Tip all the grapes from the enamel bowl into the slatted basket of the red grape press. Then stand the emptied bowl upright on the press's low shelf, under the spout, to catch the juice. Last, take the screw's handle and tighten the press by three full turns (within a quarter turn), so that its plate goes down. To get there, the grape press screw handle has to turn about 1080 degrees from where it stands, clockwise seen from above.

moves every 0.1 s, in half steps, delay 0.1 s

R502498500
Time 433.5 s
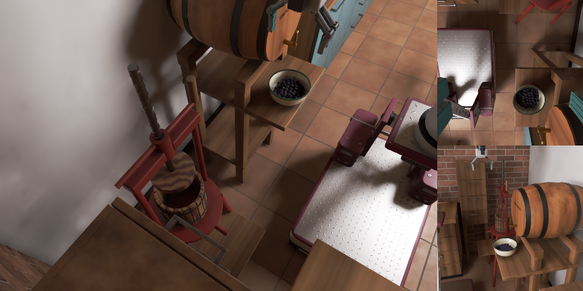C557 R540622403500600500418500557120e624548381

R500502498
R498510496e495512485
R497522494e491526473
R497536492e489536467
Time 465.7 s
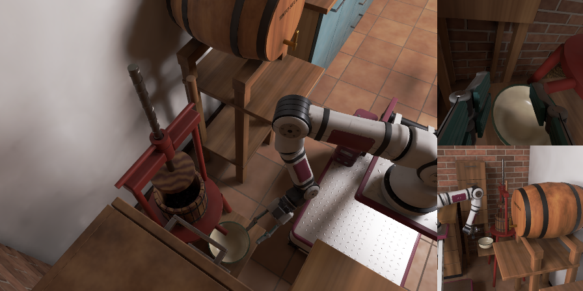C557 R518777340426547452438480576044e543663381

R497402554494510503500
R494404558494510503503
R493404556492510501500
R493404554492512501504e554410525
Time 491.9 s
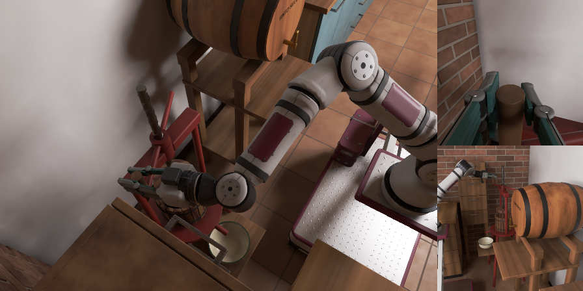C557 R437656333407521530530500595025e556624371

R411496550500510504500
R421496565502510502500
R430496578502512504500e467554487
R443496591502512504500e470552497
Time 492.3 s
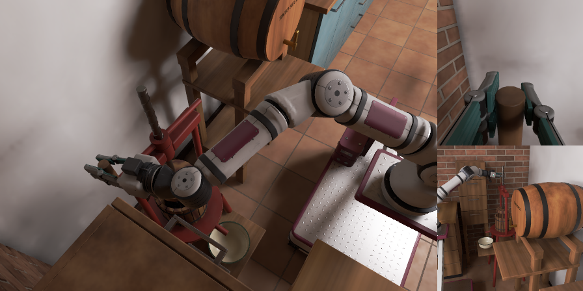C557 R418656344409520538538500592025e548636365

R458498598500514502500
R476498606500512502500
R490496609502512502500
R503494599500510502500
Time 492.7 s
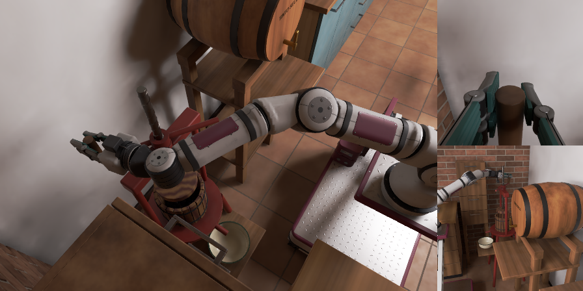C557 R408656367414518547548500588025e545644366

R511494569500508500500
R512494537
R511494515
hold
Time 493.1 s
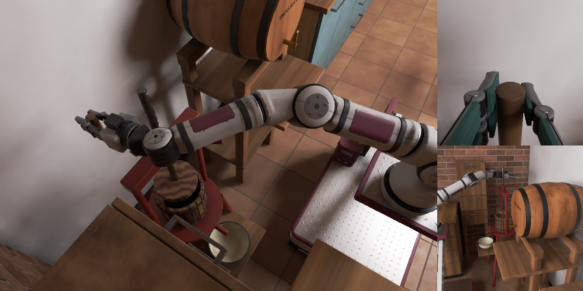C557 R409656376415518550551500586024e545644369

hold
R510494503500500500527
hold
hold
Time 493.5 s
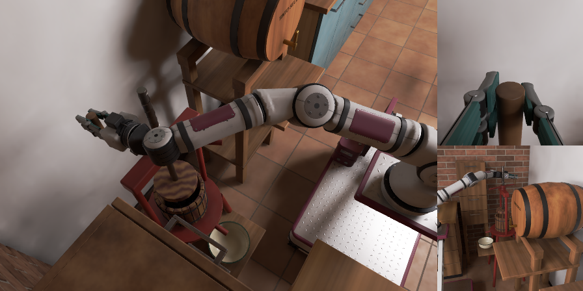C557 R409656376416518551551500586036e546643370

hold
R506494499
R525490486500502500500
R549484473500504500500e522462518
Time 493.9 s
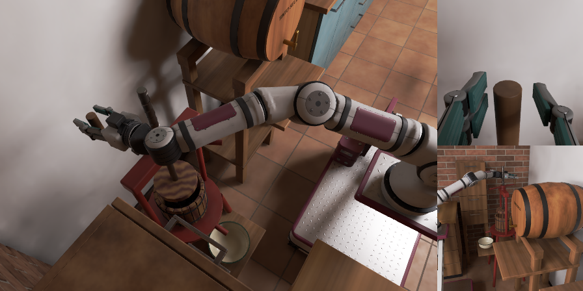C557 R410656376416518551551500586051e547641371

R570480457e534446523
R584476444498500498500e540434518
R587474436497496494500e543434512
R583474434495494491500e543440508
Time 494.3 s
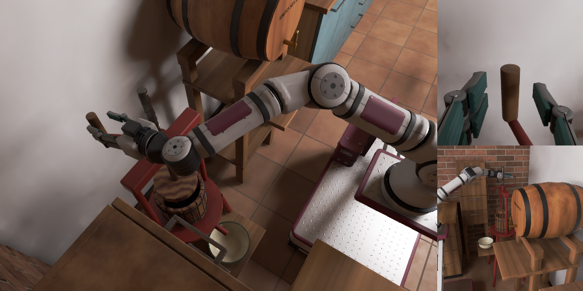C557 R426652365416519551552500586051e555628375

R581476435495490489500e547440509
R584476446495484489500e557438517
R588476478495478491500e578434544
R591478513497474494500e599434562
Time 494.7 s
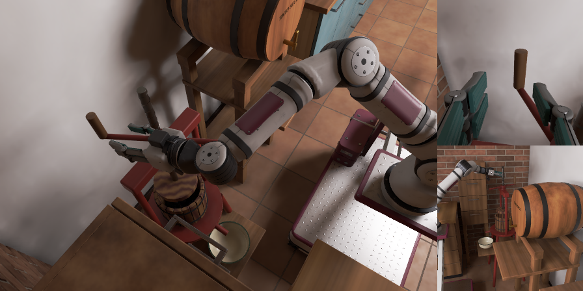C557 R443648352413526541542500591051e569614381

R586482542498472496500e610442571
R577490560498468498500e613456575
R559492578500466500500e607476581
R540494586500464500500e594500583
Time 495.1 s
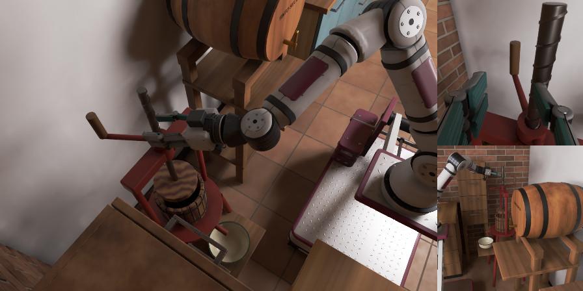C557 R461646363406528521522500598051e593604397

R509498591500464500500e565522579
R479500594498464500500e530534565
R453504588498466500500e494534542
R437506574500468502500e464530515
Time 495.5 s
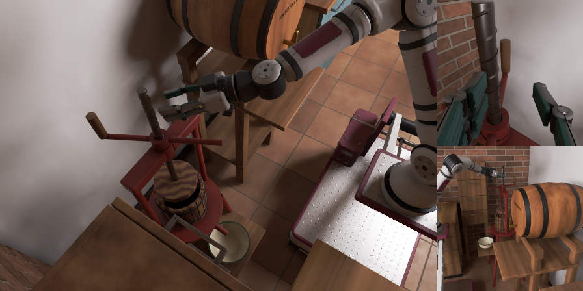C557 R460646382404529496495500600051e600610410

R419508545500472504500e434540502
R409514511497476508500e412556498
R406518479497482510500e406566495
R405514461497488512500
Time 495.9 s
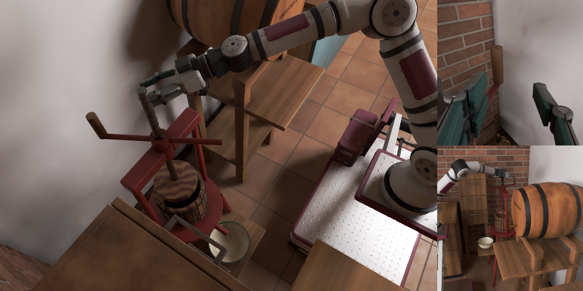C557 R441650389406525476475501597051e583620408

R412514455497492510500
R416514458497492508500
R425512465499494506500
R432510471500496504500
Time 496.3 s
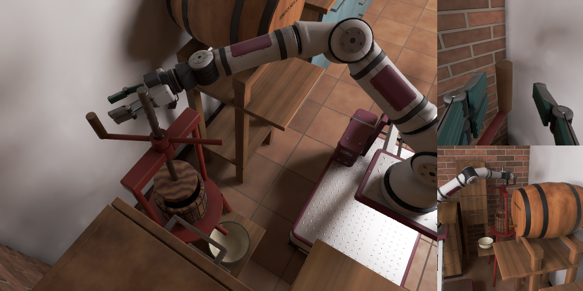C557 R420654379407519468468500595051e564632400

R444508479
R452506481500498500500
R471500489
hold
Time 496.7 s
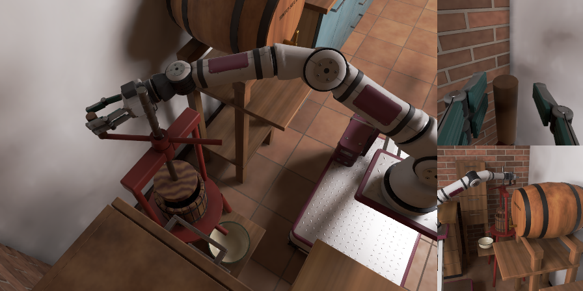C557 R410656375408519466466500594051e554640389

hold
R502496500500500502470
R502496500
hold
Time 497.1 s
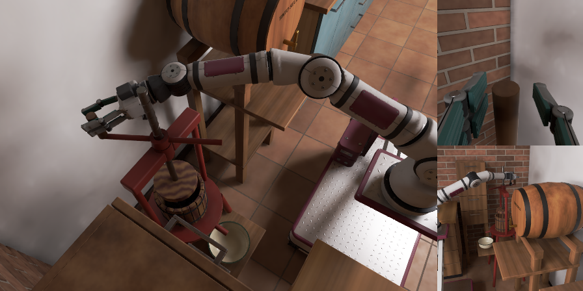C557 R409656375408519466466500594038e554640389

hold
hold
hold
R507494527500502500496
R513494551
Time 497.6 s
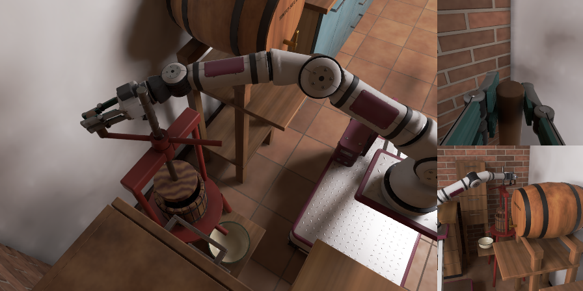C557 R409656375408519467466500594025e554640390

R525494575
R536494584500500502500
R550494587500502500500
R559494580500504500506
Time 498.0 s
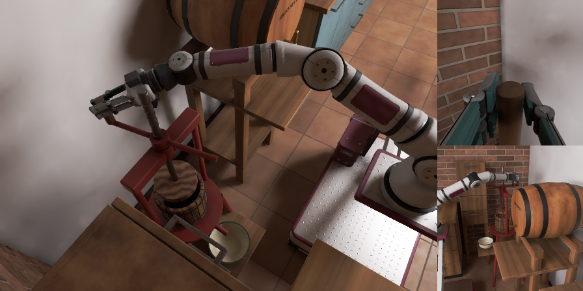C557 R415656391407518468467500595024e560639400

R568494571500504498500
R576494564500504498500
R583494554500504498500
R588494543500504498500
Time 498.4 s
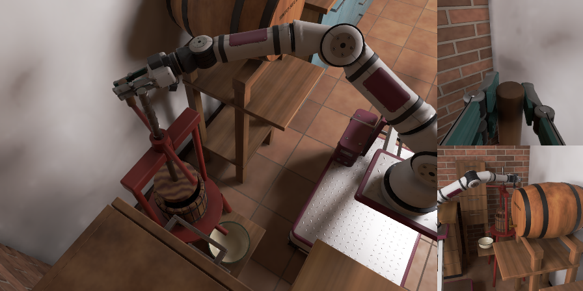C557 R432656406406520472472500596025e576632413

R593494531500506498500
R596494521500508498500
R598494509500508498500
R597496499500508498500
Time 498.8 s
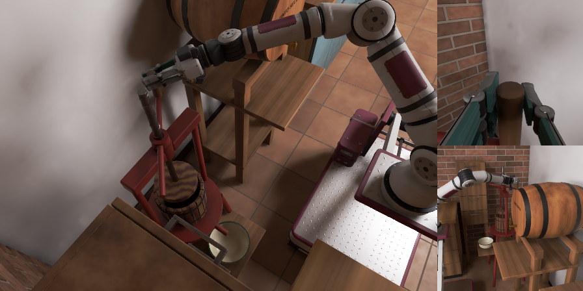C557 R449656410405521478477500597025e597628425

R592496487500508496500
R586496478502508496500
R573494477502506498500e562510526
R552494481500504498500e541506514
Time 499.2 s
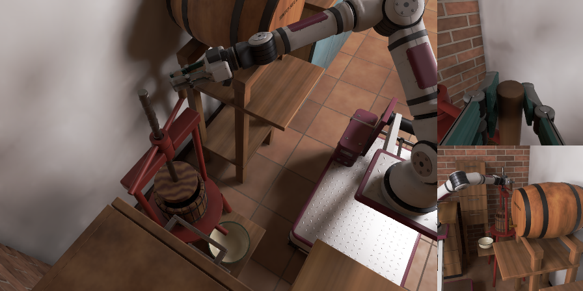C557 R467656406404523485485500599025e613630433

R529496491500502498500e522496502
R514496499e510494499
Re504494498
hold
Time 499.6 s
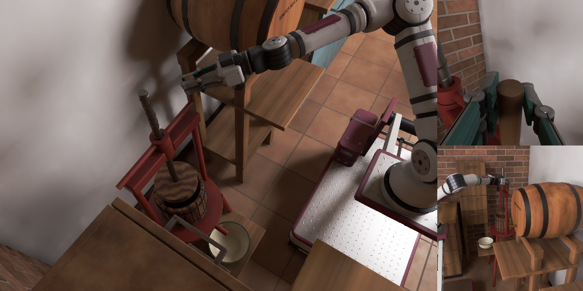C557 R472656404404524487487500599025e615630433

R506496503502500500527
hold
R506496501
hold
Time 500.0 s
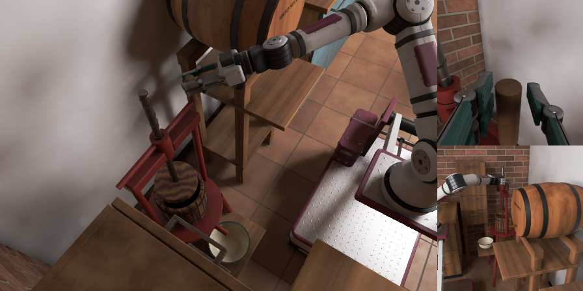C557 R472656405404524487487500599052e616630433

R506496501
R524492502
R548486505
R571480509500502500500
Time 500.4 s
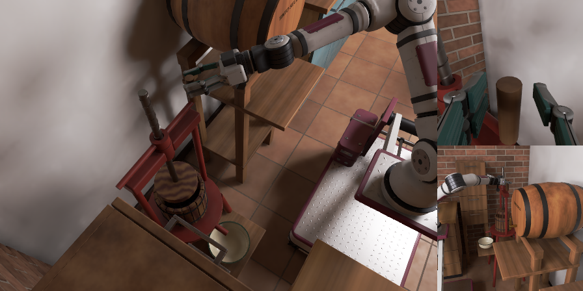C557 R476655405404524487487500599052e621629433

R583480512500502498506e583472490
R571486511501500490500e569432454
R555490509502498484500
R543492508502496482500
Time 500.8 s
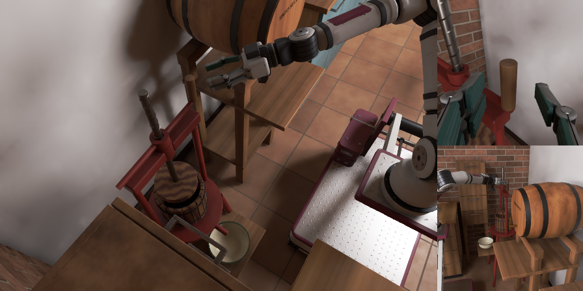C557 R491652407405529488487500599058e636615424

R537492510502496482500
R527490509502498484500
R516494506
R504496502500500498503
